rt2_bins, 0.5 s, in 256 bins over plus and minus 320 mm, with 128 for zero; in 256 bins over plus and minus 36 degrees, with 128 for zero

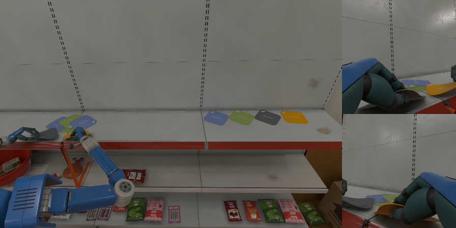R 575 -112 1099, 27 79 -54, 83 8 54, 2, tips 14 36 125, 20 49 125, 4 57 124. L 580 111 1099, 24 -81 -54, -83 12 -55, 1, tips 15 -38 125, 21 -50 126, 4 -57 124. Base. Camera -372 -746 1889, 83 2 -56, 1 -100 -3

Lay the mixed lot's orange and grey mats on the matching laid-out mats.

0 136 128 164 128 132 121 255 128 128 128 128 128 128 128 128 128 136 128 163 127 131 131 255 128 128 128 128 128 128 128 128 128 128 128 128
